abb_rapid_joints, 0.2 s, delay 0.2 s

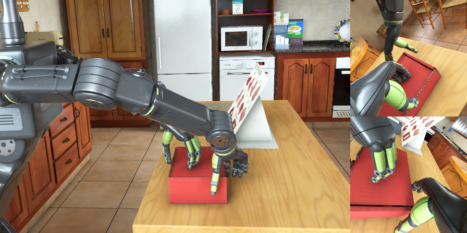R joints 97 29 -129 62 -22 40 118, 596 -151 60, -9 10 -99, 50 86 4, 96, tips 15 -12 123, 20 97 126, 4 106 125, -13 107 122, -28 104 102. L joints 71 12 -81 97 43 -75 55, 480 -81 92, -2 1 -100, -87 49 2, 52, tips 15 -14 125, 21 -80 125, 4 -80 125, -13 -81 122, -28 -83 109. Torso joints 472. Base. Camera 478 -1135 518, 0 96 -27, 100 -1 -4
T_ROB_R: MoveAbsJ [96.5,29.3,-129.0,62.3,-22.2,39.7,118.4], vmax, fine, tool0;
T_ROB_R: g_MoveTo 96.0;
T_ROB_R: Set_thumb [15.0,-12.2,123.0];
T_ROB_R: Set_index [20.5,96.9,126.3];
T_ROB_R: Set_middle [4.2,106.2,125.0];
T_ROB_R: Set_ring [-12.9,106.7,121.8];
T_ROB_R: Set_little [-27.8,104.3,102.1];
T_ROB_L: MoveAbsJ [71.1,12.5,-80.7,97.3,43.4,-75.4,54.6], vmax, fine, tool0;
T_ROB_L: g_MoveTo 51.7;
T_ROB_L: Set_thumb [15.2,-13.7,124.6];
T_ROB_L: Set_index [20.9,-80.4,125.3];
T_ROB_L: Set_middle [3.7,-80.4,124.9];
T_ROB_L: Set_ring [-12.7,-81.0,121.7];
T_ROB_L: Set_little [-27.8,-82.8,108.9];
Set_torso [471.8];
Set_base [0.0,0.0,0.0];

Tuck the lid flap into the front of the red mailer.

T_ROB_R: MoveAbsJ [97.0,29.3,-129.0,62.1,-22.1,40.3,118.5], vmax, fine, tool0;
T_ROB_R: g_MoveTo 95.4;
T_ROB_R: Set_thumb [14.9,-12.1,123.0];
T_ROB_R: Set_index [21.2,95.7,126.5];
T_ROB_R: Set_middle [4.2,106.4,125.0];
T_ROB_R: Set_ring [-12.8,106.2,121.8];
T_ROB_R: Set_little [-27.7,104.2,103.0];
T_ROB_L: MoveAbsJ [60.2,9.5,-67.8,97.5,35.7,-83.7,45.1], vmax, fine, tool0;
T_ROB_L: g_MoveTo 79.3;
T_ROB_L: Set_thumb [15.2,3.3,124.1];
T_ROB_L: Set_index [22.3,-98.8,124.8];
T_ROB_L: Set_middle [4.6,-98.6,125.6];
T_ROB_L: Set_ring [-12.7,-97.5,121.7];
T_ROB_L: Set_little [-27.3,-94.8,106.9];
Set_base [0.0,-0.1,0.0];
